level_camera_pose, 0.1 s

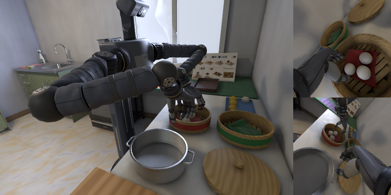R 92 300 488, 0 100 0, 62 0 79, 35, tips 15 22 124, 21 72 125, 4 72 125, -12 73 122, -28 74 109. L 247 438 810, -3 100 2, -75 -4 66, 63, tips 15 -8 125, 21 -86 126, 4 -86 125, -13 -86 122, -28 -89 109. Base. Camera 521, -3 39 92, 100 8 0
R523575372500600500562500579035t500500500i500500500m500500500r500500500l500500500 L562610452497600502425496566063t500500500i500500500m500500500r500500500l500500500 B500500500

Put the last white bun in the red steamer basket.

Rr500499500l500499500 L567605451497600503425496566065t500501500i500499500r500499500l500501500
